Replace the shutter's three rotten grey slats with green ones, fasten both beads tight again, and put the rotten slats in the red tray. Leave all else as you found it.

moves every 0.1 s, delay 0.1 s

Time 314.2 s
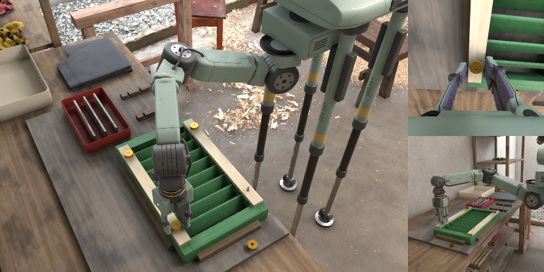C545 R482718392500600500578500563039e481658482

R506489499500474500500
R516493498500466500500
R527495497500456500500
R534498496500451500500e500508493
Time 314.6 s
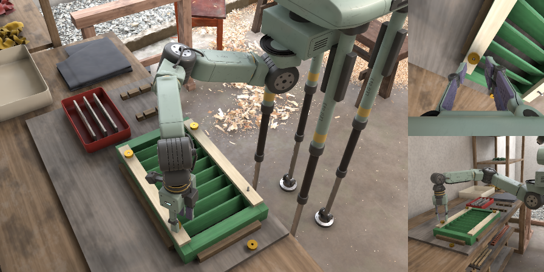C545 R487713391500600500540500591039e481658482

R536499496500449500500
R538500496500447500500
R539499496501447499500
R539500495501447499500
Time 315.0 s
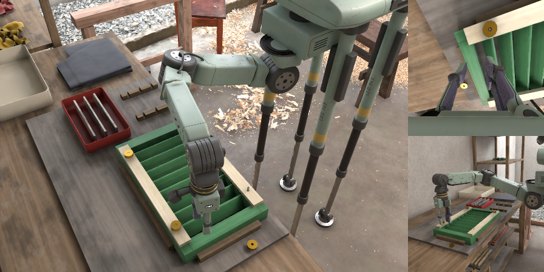C545 R503713390500600500465500594039e481660478

R537501495500447500500
R536503496500446500500
R535505497500446499500
R530507496500447499500
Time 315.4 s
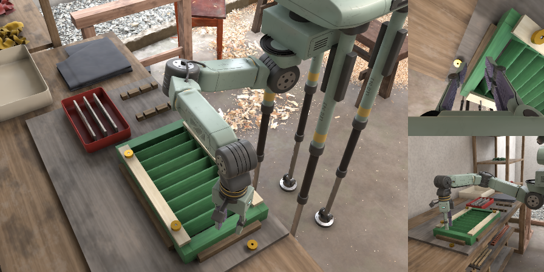C545 R519714388499600501409499541039e484663471

R526510497500447499500
R522514498500447500500
R518517498500447500500
R512521498500449500500
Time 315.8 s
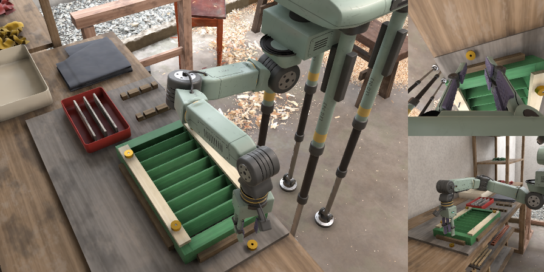C545 R530719387499600500407499463039e486668466

R507523499500452500500e499521495
R503519500500463499500
R501513500500475499500
R500507500500488500500
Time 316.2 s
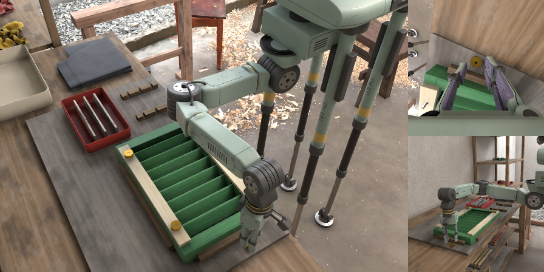C545 R532727387500600500443500418039e486676463

hold
hold
R500499500500500500500
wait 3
R500507500
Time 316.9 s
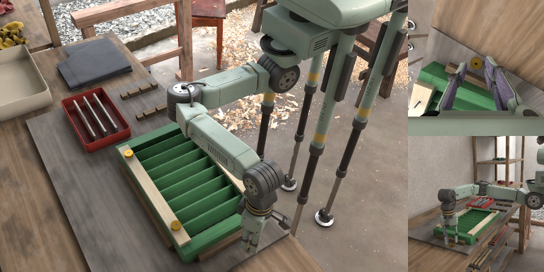C545 R532728387500600500453500412039e486677463

R500513500
R500514500
R500511500499500500462
R500507500
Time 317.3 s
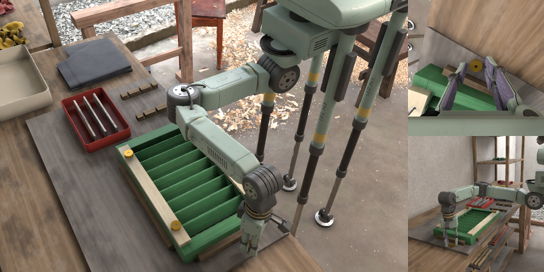C545 R532732386500600500453500412039e486679463

R500503500
hold
hold
hold
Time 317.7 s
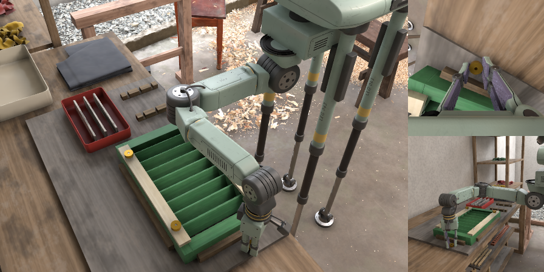C545 R532734386500600499453499412026e485680463

hold
R500491500
R500482500501498500500
R500478501501489500500
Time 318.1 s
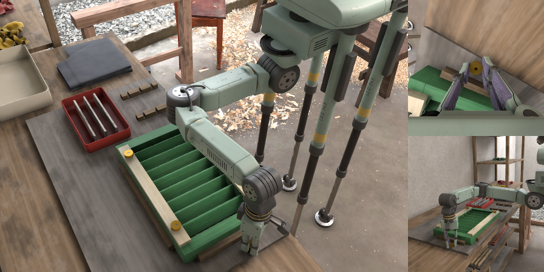C545 R532733386500600499453499412026e485679464

R500479501500478500500
R499475502500466500500
R499471504500458500500
R500469508500453500500e500478507
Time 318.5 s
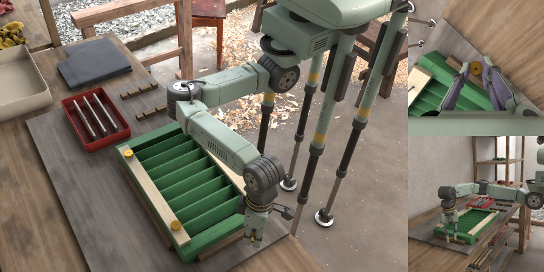C545 R532723387500600500481500402026e486675464

R500471511501451500500e500478508
R500475515501451501500e499477511
R500480519501451500500e496483514
R500483526500450500500e491493518
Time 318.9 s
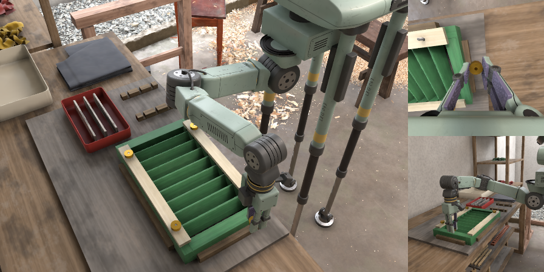C545 R532711392499600500550500413026e486666467

R499488531500451500500e490490524
R499493537501451500500e488493528
R500497542501452500500e486503529
R500500540501457500500e488499530
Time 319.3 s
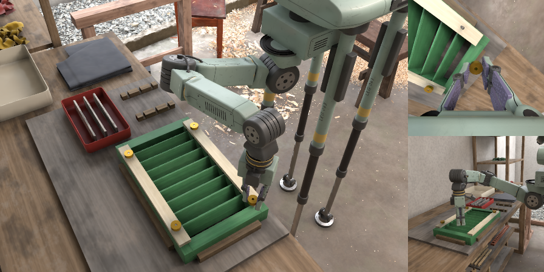C545 R532705405499600499596501471026e481662478

R499501536501462500500e490499528
R500500527501471500500e492504519
R500500517501482500500
R500500508501491500500
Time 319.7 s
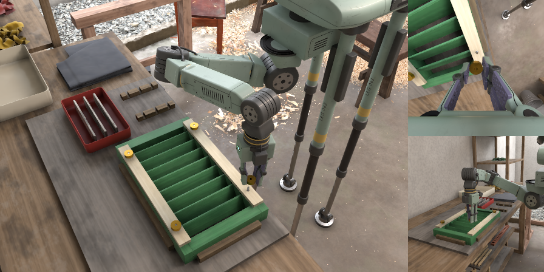C545 R532705419499600499598501521026e476663489

hold
R500500500
hold
hold
hold
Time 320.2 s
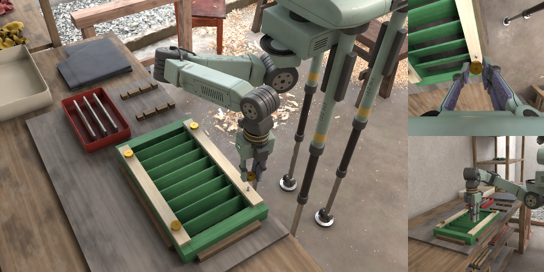C545 R532705422499600500594501533026e476664490

hold
R499508502
R499516504
R499519503
R500518501
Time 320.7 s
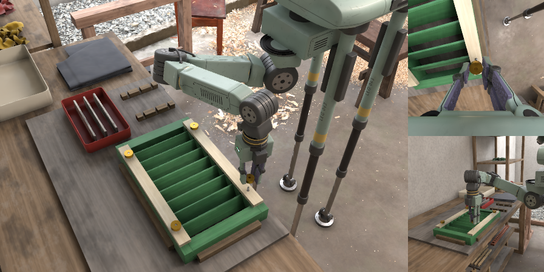C545 R531709423499600500594501533026e475666491

R500514500
R500511500
R500509500
R500506500
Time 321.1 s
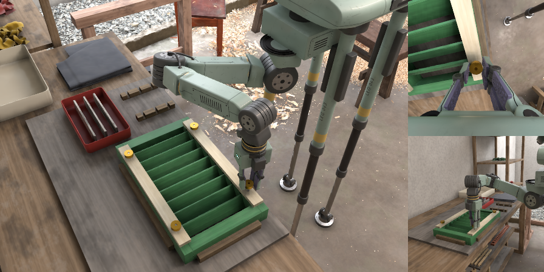C545 R531716423499600500594501533026e474669491

R500503500
R500501500
hold
hold
R500503500
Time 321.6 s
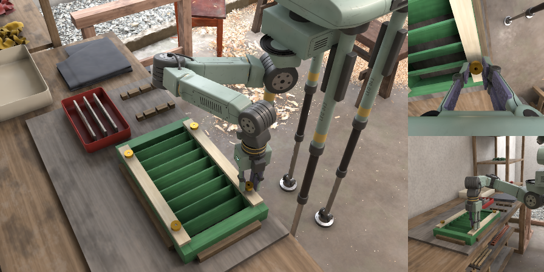C545 R531717423499600500595501533026e474670491

R500505500500504500500
R500504500500525500500
R500502500500547500500
R500502500500559500500
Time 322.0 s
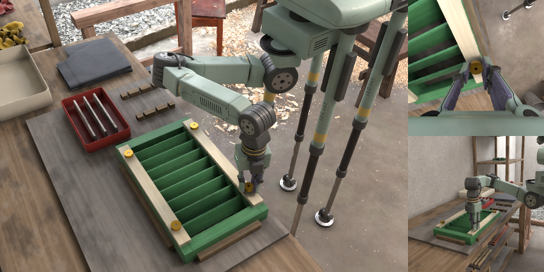C545 R531718423499600500598501519026e474670491

R500502500499560500500
R499502500499562500500e505477508
R499502500499562500500
R499502500499562500500e502492503
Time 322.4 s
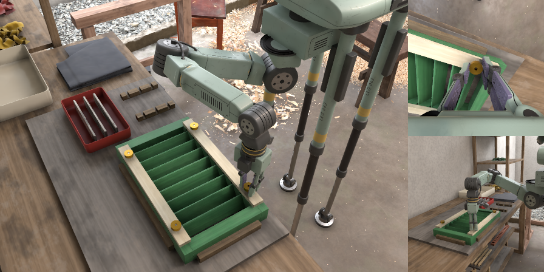C545 R531718423499600500570500428026e475661494

R499502500499561500500
R499502500499562500500e500500501
R499502500499561500500e500500502
R499502500499561500500e499503500
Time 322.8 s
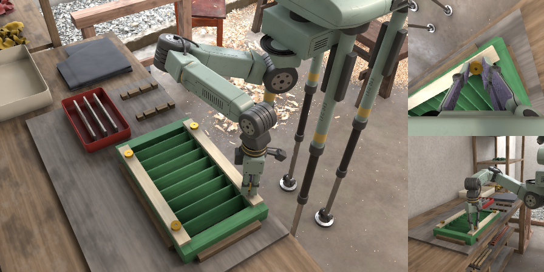C545 R532718423499600500487500401026e476658494

R499501500499562500500e499499502
R499501500499561500500e499503500
R499502501499562500500e500499502
R499502501499562501500e499502501
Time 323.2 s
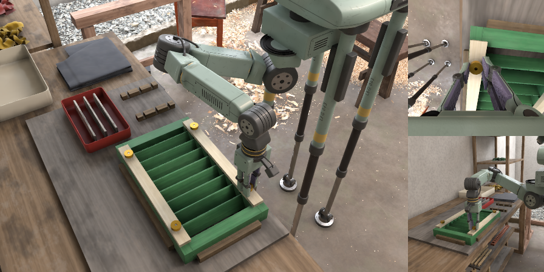C545 R531718423500600500415500448026e476658494

R500502501499562501500e500499501
R500501501499561500500e500502500
R500501501500562500500e501498500
R500501501500560500500e500502499
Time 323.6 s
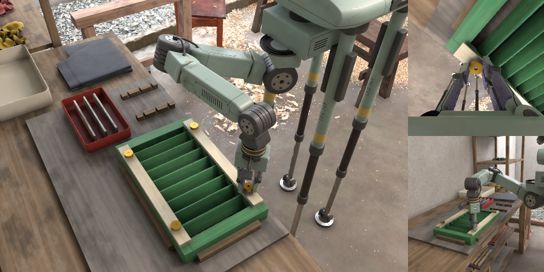C545 R531718423499600499403500525026e476658495

R500501501500562500500e500499500
R500501501500561500500e499503499
R500501501500560500500e500500500
R500501500499561500500
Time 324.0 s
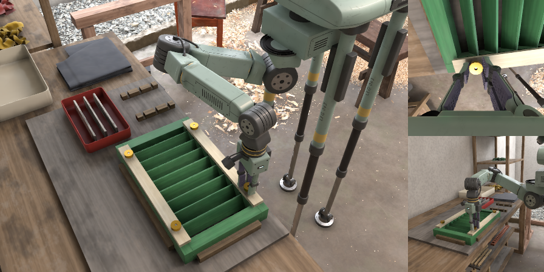C545 R531719423499600500470500595026e476658494

R500501500499556500500e501496501
R500501500499535500500e497508499
R500501500500513500500
hold
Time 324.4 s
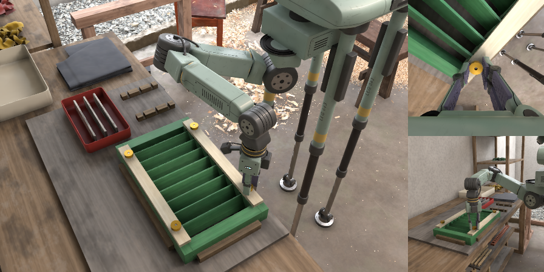C545 R531719423499600500534500594026e477657494

hold
R500501500500475500510
R500501500500450500500
R500501500500439500500e494524495
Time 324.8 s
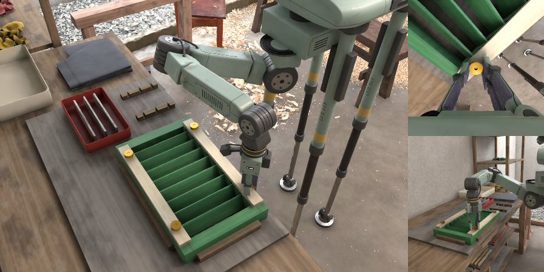C545 R531719423499600500512500599027e476659494

R500500500500440500500
R500500500501439500500
R500500500501440500500
R500500500500441500500e499512496
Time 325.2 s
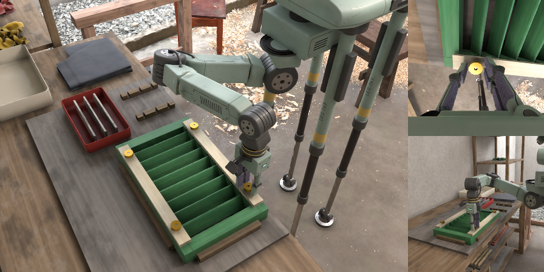C545 R531719423499600500429499571036e474668492

R500500500500441500500e499504500
R500500500500441501500
R500500500500441501500e500498501
R500500500501440500500e500497501
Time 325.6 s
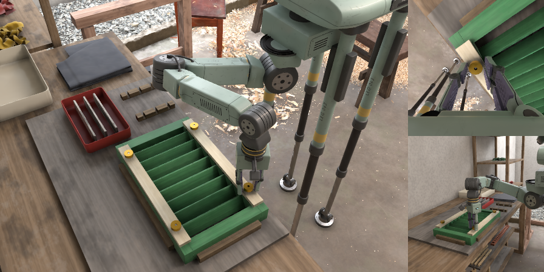C545 R531719423499600499400499490036e473672491

R499500500501441500500
R500500500501440500500e500500500
R500500499500439500500
R500499500500440500500e500499501
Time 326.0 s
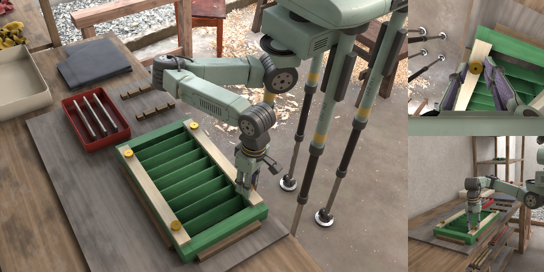C545 R531719423499600500435499424036e474672491

R500500500501441500500e500496502
R500500500501439500500
R500500500500441500500e500499501
R500500500500440500500e500498501
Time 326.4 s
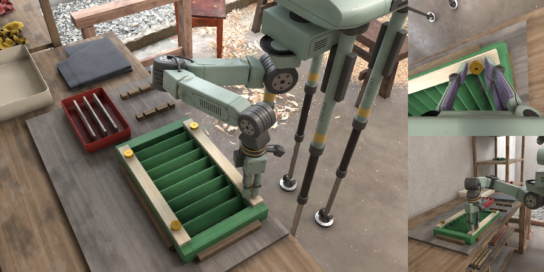C545 R531719423500600500530500404036e473672491

R500500500500440501500e500501499
R500500500501440500500e500499500
R500500500501441500500
R500500500500440500500e500497502
